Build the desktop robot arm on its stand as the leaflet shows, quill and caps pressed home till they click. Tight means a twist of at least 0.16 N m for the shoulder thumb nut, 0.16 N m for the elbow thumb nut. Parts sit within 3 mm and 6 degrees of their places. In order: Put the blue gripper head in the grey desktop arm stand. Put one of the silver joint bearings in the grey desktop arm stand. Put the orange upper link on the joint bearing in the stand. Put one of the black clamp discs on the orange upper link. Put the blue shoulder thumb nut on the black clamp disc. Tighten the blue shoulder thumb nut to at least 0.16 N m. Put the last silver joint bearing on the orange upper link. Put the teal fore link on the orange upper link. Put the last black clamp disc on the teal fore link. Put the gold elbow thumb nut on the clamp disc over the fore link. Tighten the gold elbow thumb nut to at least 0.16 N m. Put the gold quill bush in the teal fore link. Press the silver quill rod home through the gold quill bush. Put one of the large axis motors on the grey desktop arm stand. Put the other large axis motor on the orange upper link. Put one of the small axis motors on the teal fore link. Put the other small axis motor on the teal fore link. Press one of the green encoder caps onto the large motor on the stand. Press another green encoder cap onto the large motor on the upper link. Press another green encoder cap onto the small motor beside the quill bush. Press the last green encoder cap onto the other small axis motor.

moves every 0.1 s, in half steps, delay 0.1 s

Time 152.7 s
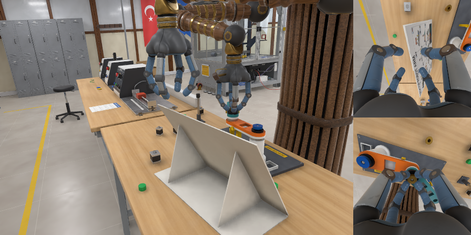C519 R555576492500600500509500600024t500479680i522500679m500523680r477500679e502478577 L495541432500600500537500593070t500545679i545500679m500455678r455500679e589482389

R501500504500548500500t500507496i492500495m499490495r508500495e500506502
R502500502500570500500t500513493i485500491m499483491r515500491
R502500502500588500500t500516492i480500489m499479489r520500489
R502498502500594500500t500515492m499480489e499516504
R502498502500594500500
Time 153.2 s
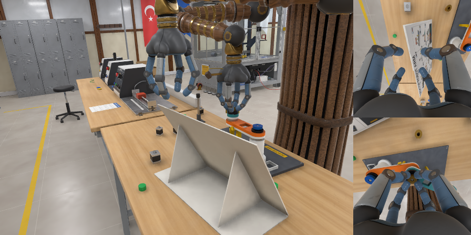C519 R555576492500600500558500582021t500480679i520500678m501521679r479500678e502481578 L495541432500600500537500593070t500545679i545500679m500455678r455500679e589482389

R502498502500596500500i482501490
R502498502500596500500r518499490e502522502
R502498502500594500500
R502498502500594500500
R502498502500596500500e501522504
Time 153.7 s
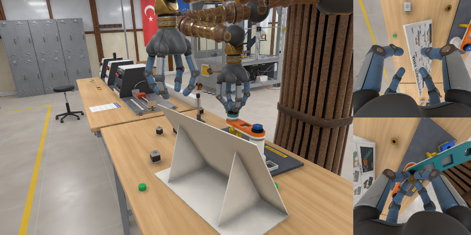C519 R555576492500600500600500504021t500480679i520500679m501521679r479500678e502486579 L495541432500600500537500593070t500545679i545500679m500455678r455500679e589482389

R502498502500596500500
R502498502500594500500
R502498502500594500500e504524503
R500498502500596502500
R500498502500596500500e503522505
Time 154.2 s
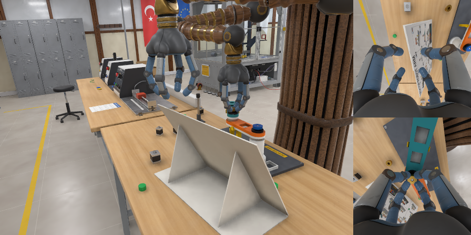C519 R555576492500600500564500423021t500480679i520500679m501521679r479500678e503493581 L495541432500600500537500593070t500545679i545500679m500455678r455500679e589482389

R502498502500596500500
R500498502500594500500
R502500502500594500500e505530505
R500498502500596500500
R500498502500586500500
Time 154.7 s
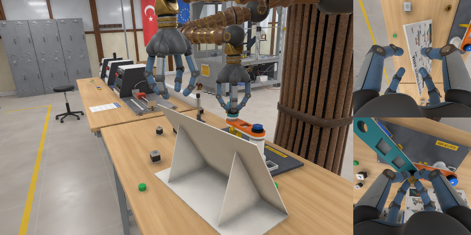C519 R555576492500600500478500402021t500480679i520500679m501521679r479500678e504501582 L495541432500600500537500593070t500545679i545500679m500455678r455500679e589482389

R502500502500572500500m497479488r518497490e506524503
R502498502500546502500i481504489m495479488
R500498502500520502500m493480489r517494491
Ri481506490
hold
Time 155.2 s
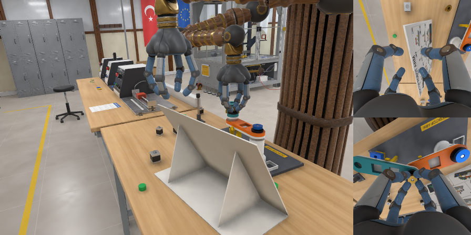C519 R555576492500600500430500428021t500480679i521497679m504521679r480503678e505506583 L495541432500600500537500593070t500545679i545500679m500455678r455500679e589482389

Ri481507489m491480488r517492490
R502498500500510500500
R502498500500524500500i480508489
R502498502500534500500
R500498502500538502500
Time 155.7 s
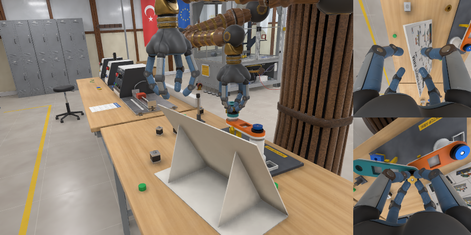C519 R555576492501600501425501434021t500480679i521498679m503521679r480501678e505507583 L495541432500600500537500593070t500545679i545500679m500455678r455500679e589482389

R500498502500542502500i481509489m490480488r518492490e502510502
R500498502500544500500
R499498504500542500500i482511490m488479489r518496490
R499498504500542500500
R499498504500542502500e504512503
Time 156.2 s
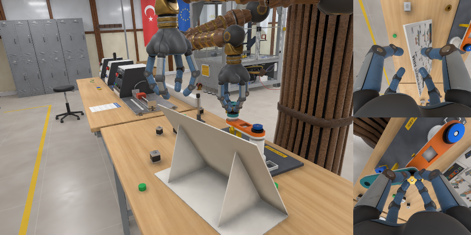C519 R556576492501600501406501466021t500480679i520500678m502521679r479499679e506511583 L495541432500600500537500593070t500545679i545500679m500455678r455500679e589482389

R500500502500544502500
R500500502500544500500t501514492i481508489m491479488r518492490
R499500504500542500500
R501498504500542502500t501515492i485501492m490481489r520491489e504512503
R501498504500544502500
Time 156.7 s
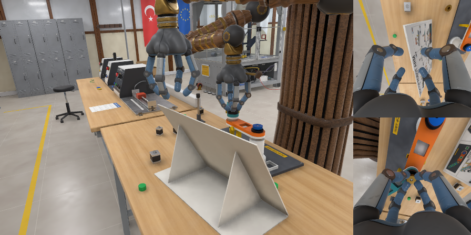C519 R555576492501600500400501505021t500479679i519504678m499520679r478499679e508516584 L495541432500600500537500593070t500545679i545500679m500455678r455500679e589482389

R502500502500542500500i484501491m495482489r519496489
R500500502500542500500
R500500502500544500500e506516503
R502500502500544500500i484505491m493482490r520492489
R502498502500542502500
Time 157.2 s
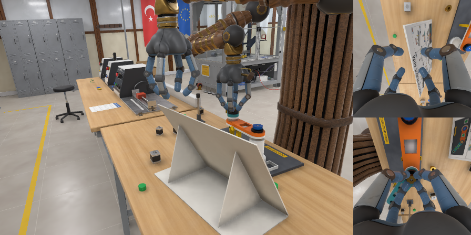C519 R555576492501600500410501543021t500478680i519500678m500519678r478501679e510520584 L495541432500600500537500593070t500545679i545500679m500455678r455500679e589482389

R502498502500542502500r520490489
R502500502500530500500e504510503
R502500502500514500500
hold
R500498502
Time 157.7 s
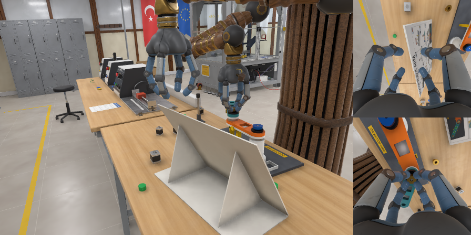C519 R556576492501600500426500567021t500479680i519499678m499520679r478499679e511523584 L495541432500600500537500593070t500545679i545500679m500455678r455500679e589482389

Ri485504493m496483491r519496490
Rt500508497i493503497m498492496r510497496
Rt500499500i500500499m499500500r500499500
R500500502498488500500i501500500m499501500r499500500
R500500502500466500500t500498499i501501499m499501499r498499499
R502500502500442500500t500498499i502501499m500502499r498499499e488474498
R502500502500420500500t500497500i503500500m500503500r497500500
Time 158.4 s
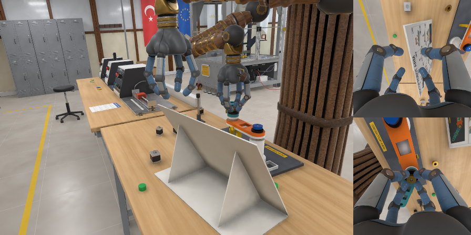C519 R555576492501600500418500557025t500476680i521499678m499521679r476499679e510522584 L495541432500600500537500593070t500545679i545500679m500455678r455500679e589482389

R502498502500406500500i503500500m500503500r497501500e484460497
R504498503498402500500t500499500r499501500
R502498502498402500500m500501500r501501499e488462498
R501498504500402500500i501501501m501501500r501501500
R502498502500414500500t500501499r501501500e491466496
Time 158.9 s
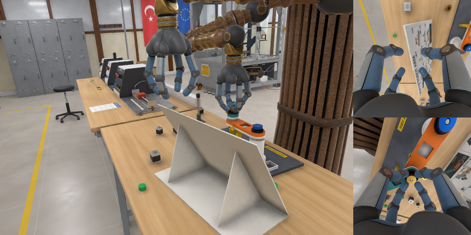C519 R555576492500600500403500475031t500474680i524499678m499525678r473499679e507512584 L495541432500600500537500593070t500545679i545500679m500455678r455500679e589482389

R502498502500432500500
R502498502500458498500
R502498502500484498500
hold
hold
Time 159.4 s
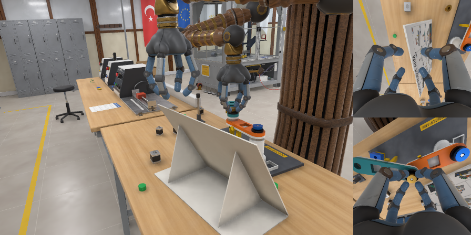C519 R555576492500600501430501429030t500475679i525500679m500525678r474500679e505506583 L495541432500600500537500593070t500545679i545500679m500455678r455500679e589482389

Rt500503500i497500500m500498500r503500500
Rt500505500i495500500m500496500r505500500
R502500502500502500500t500502500i495500500r505500500
R502500502500506500500t500499500i500500499m500496501r505500500
R502500502500514502500m500496500r501500499
R502500502500524502500t500501499i498500499m500499500r502500499
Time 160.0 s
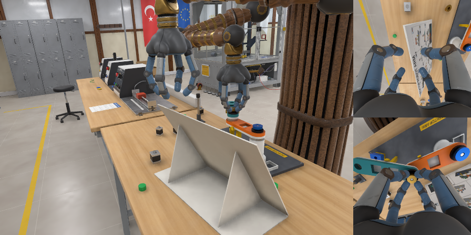C519 R555576492501600501428501430026t500476679i523500680m500522679r478500680e505506583 L495541432500600500537500593070t500545679i545500679m500455678r455500679e589482389

R502500502500534500500t500507497i490500496m500493496r508500496e502508502
R501498504500540500500t500511495i484500493m500488493r515500493
R502498502500540500500t500512494i483500492m500486492r517499491
R502498502498540500500t500509496i485501493m499488494r514497493
R502498502498540500500i485503493m497489494
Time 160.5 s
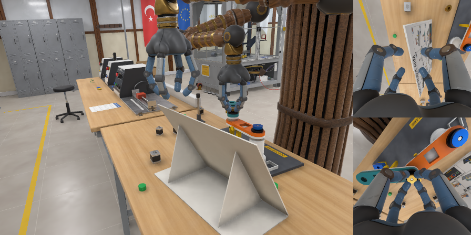C519 R555576492500600501410501456022t500478678i521499679m501519678r480503678e506509583 L495541432500600500537500593070t500545679i545500679m500455678r455500679e589482389

R502498502500540500500t500509495i485504492m496488493r514495492e504512501
R502498502500542500500t500511494i483506490m495487492r516493491
R502498502500540502500t500512493i481507489m493485491r517491490
R502498502500530502500t500513493i481509489m492484491r518490490
R500496502500520500500i482511490m491485492r518488490
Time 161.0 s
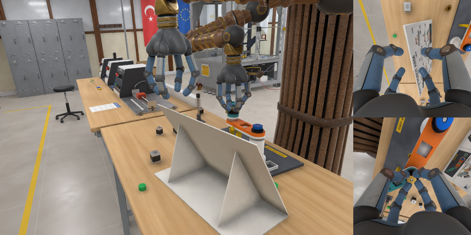C519 R556577492501600500400501493021t500478678i520495678m504519677r480506678e507514584 L495541432500600500537500593070t500545679i545500679m500455678r455500679e589482389

R499496504500516500500i482512491r519486490
R501498504500516500500i482513491m490485492r519485490
R503498505500514500500i483506490m489487492r519484489e500500500
R502498502500498500500
Ri484505491m488488493
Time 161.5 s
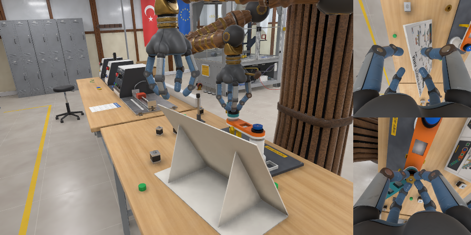C519 R555576492501600500400501508020t500477679i518501678m504517677r480506679e508515584 L495541432500600500537500593070t500545679i545500679m500455678r455500679e589482389

hold
hold
hold
Rt500511495i488504494m496491495r516494492
R503496505t500504499i496501498m502497499r505496498
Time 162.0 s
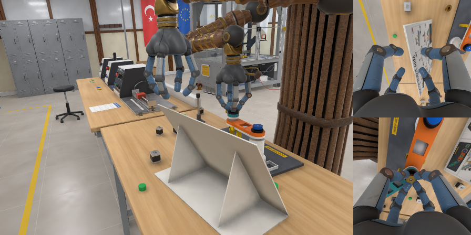C519 R555576492501600501400501504021t500477679i518501678m497518677r480505679e508515584 L495541432500600500537500593070t500545679i545500679m500455678r455500679e589482389

Rt500499500i500500499m504500500r499500500
R502494502t500499500i501500500m504501500r498499500
R502478502t500498499i501501499m502502499r498499500
R498462502t500498499i501501499m501502499r498499499
R484456501500506500500t500494500i507500500m500507500r493499500
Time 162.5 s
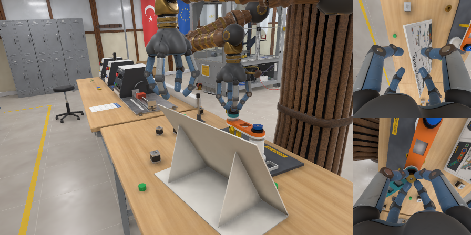C519 R555574492501600500400501505025t500475679i521501678m501520678r478505679e507514584 L495541432500600500537500593070t500545679i545500679m500455678r455500679e589482389

R467458500500512500500t500491500i512499501m500512501r489497500e486460508
R445476498500518500500t500494500i511499501m500511501r490496500e480444519
R427496497500524502500m499508501e485464528
R421520498500528502500e495500530
R425540499500528500500r499499501e501520529
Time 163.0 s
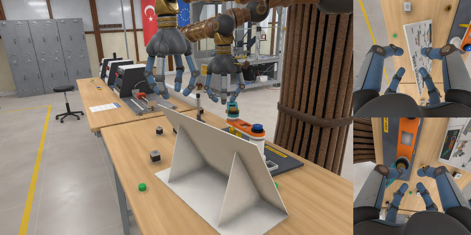C519 R543567491500600500402500518045t500466679i532501679m501532678r467501678e504504587 L495541432500600500537500593070t500545679i545500679m500455678r455500679e589482389

R437562499498522502500i501499500e506532523
R451578499498516502500e509538518
R467588500498512502500e512544510
R482592501e517550507
R493588503500502502500e524562504
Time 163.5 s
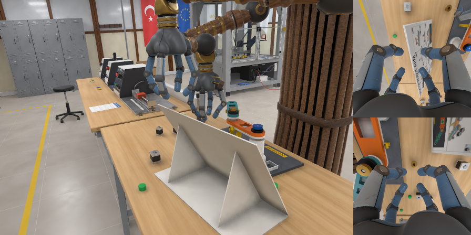C519 R527585491501600500407501537047t500466679i534500679m500533678r466501679e506513593 L495541432500600500537500593070t500545679i545500679m500455678r455500679e589482389

R497576504e522554504
R502556502e514536500
R504536503498500502500e508520499
R504518501
R502504502
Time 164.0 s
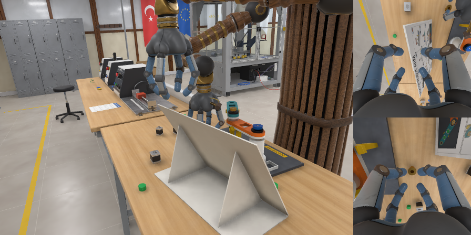C519 R526603491500600500408500538047t500466679i534500679m500533678r466501679e510524594 L495541432500600500537500593070t500545679i545500679m500455678r455500679e589482389

hold
R502498502
R502502502t500502500i498500500m500498500r504499499
R502518500t500505500i495500500m500496500r506499499
R502534500r505500500
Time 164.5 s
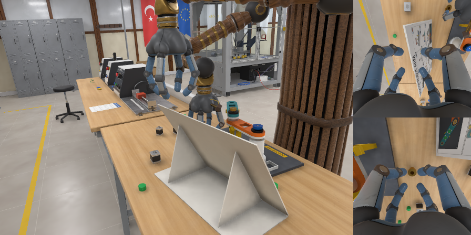C519 R526605491500600500408500538046t500467679i533500679m500533678r467500679e510525594 L495541432500600500537500593070t500545679i545500679m500455678r455500679e589482389

R502538500t500505500i495500500m500496500r504500500
R504532503t500505500i495500500m500496500r504500500
R502522502t500505500i495500500m500496500r505500500e503504496
R502512502t500505500i495500500m500496500r505500500e501500496
R502504502t500505500i495500500m500496500r505500500
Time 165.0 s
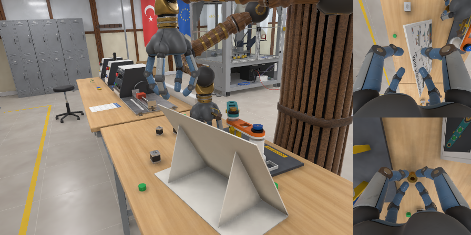C519 R526613491500600500408500538032t500475679i526500679m500527679r474500679e512529593 L495541432500600500537500593070t500545679i545500679m500455678r455500679e589482389

Rt500505500i495500500m500496500r505500500
Rt500499500i498500500m500495500r501500500
Rt500502499i496500498m500497499r504500498
Rt500506497i492500495m500493496r508500495
R502498502t500509495i488500493m500490494r512500493
R502492502i488500494m500489494r512500494
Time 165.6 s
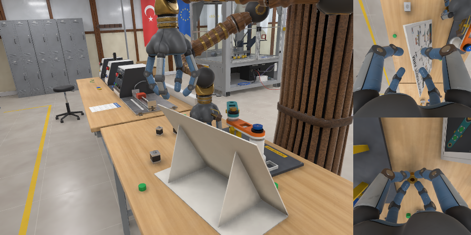C519 R526614491500600500408500538024t500479679i522500679m500523679r478500679e512529593 L495541432500600500537500593070t500545679i545500679m500455678r455500679e589482389

R502472502
R502450502
R503422505e484466499
R507402507e480454500
R512392514e479452502
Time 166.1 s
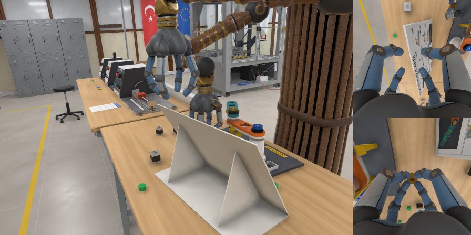C519 R526601491500600499408500538024t500479678i522500679m500523678r478500678e510525594 L495541432500600500537500593070t500545679i545500679m500455678r455500679e589482389

R519394522e482458507
R527404533e485464514
R537416543e488472520
R549432553e492480525
R556448565e494486532
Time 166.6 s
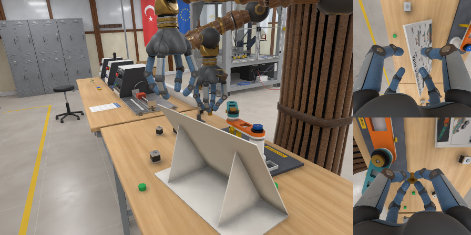C519 R534575499499600499408500538024t500479678i522500679m500523678r478500678e506514599 L495541432500600500537500593070t500545679i545500679m500455678r455500679e589482389

R564466574e499498538
R571482580e503508541
R575492582e497488542
R574496584e493468539
R569500579e498482536
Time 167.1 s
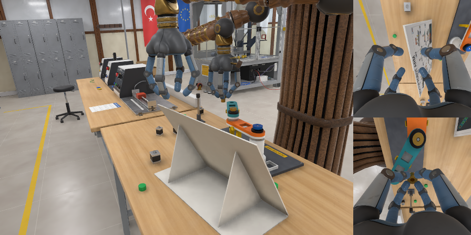C519 R552569519499600499408499538024t500479678i522500679m500523678r478500678e505511610 L495541432500600500537500593070t500545679i545500679m500455678r455500679e589482389

R561508568e505506531
R543518546
R522522526
R510514512
R503504505
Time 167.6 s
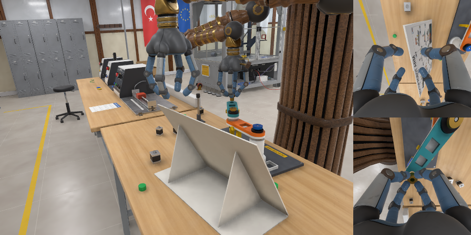C519 R564572531500600499408500538024t500479678i522500679m500523678r478500678e506512617 L495541432500600500537500593070t500545679i545500679m500455678r455500679e589482389

hold
hold
R503500496516500499500
R502502490531500497500e483460414
R500504486537500496500e479436403
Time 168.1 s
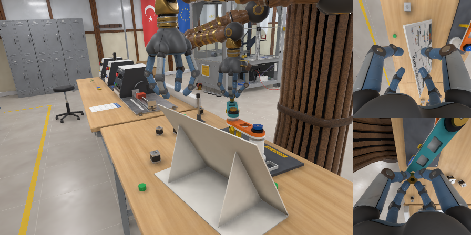C519 R564573531501600508408498538024t500479678i522500679m500523678r478500678e505512613 L495541433500600500537500593070t500545679i545500679m500455678r455500679e589482389

R500506486536500494500e485436410
R502506490527500495500e494454430
R501504496519500497500e498468453
R500502502511500498500
R501504504
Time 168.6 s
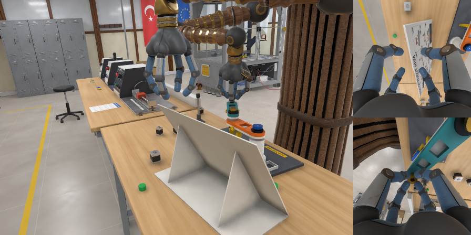C519 R563574529505594533407492537024t500479678i522500679m500523678r478500678e502498591 L495541432500600500537500593070t500545679i545500679m500455678r455500679e589482389

R502504502
R500502498496500501500
R502502502489500502500
R503500507481500503500
R504500513473500505500
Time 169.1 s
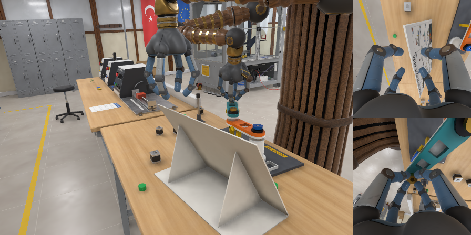C519 R563575529504595529407493537024t500479678i522500679m500523678r478500678e502498592 L495541432500600500537500593070t500545679i545500679m500455678r455500679e589482389

R503500515468500507500
R503504517469500505500e504522582
R503506517471500505500e510534583
R504506511479500504500e508524558
R503508507489500502500
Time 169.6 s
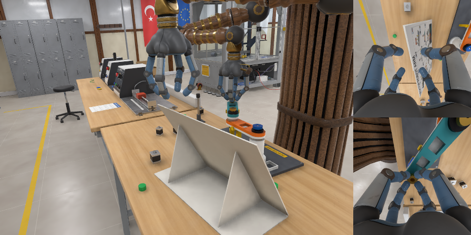C519 R564577531499600503408498538024t500479678i522500679m500523678r478500678e503503611 L495541433500600500537500593070t500545679i545500679m500455678r455500679e589482389

R504510503
R502508502
R502504502
R502502502
Rt500506497i488499494m501489494
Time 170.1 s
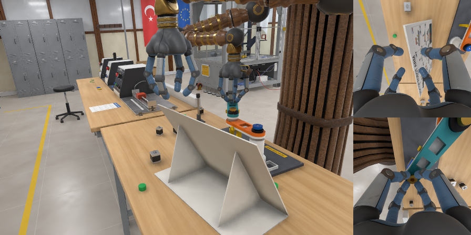C519 R564579531498600500408498538024t500479678i522500679m500523678r478500678e504505615 L495541432500600500537500593070t500545679i545500679m500455678r455500679e589482389

hold
hold
Rt500503498i494500497m500494497r506500497
R502498502t500501500i500501500m499500500r501500500
Rt500499500i501500500m500501500r499500500
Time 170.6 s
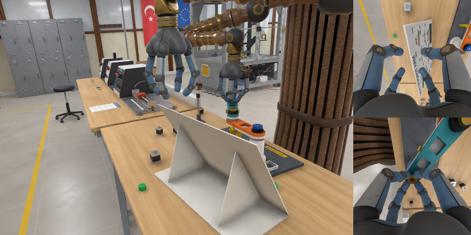C519 R564579531498600500408498538024t500479678i522499679m500523678r478500678e504505614 L495541432500600500537500593070t500545679i545500679m500455678r455500679e589482389

R501496504t500499500i501500500m500502500r498500500
R501482504t500498500i502500500m500502500r498500500
R496468509t500497500i503500500m500503500r497500500
R484466524500498500500t500493500i507500500m500506500r493500500
R468470543500496500500t500493500e502464569
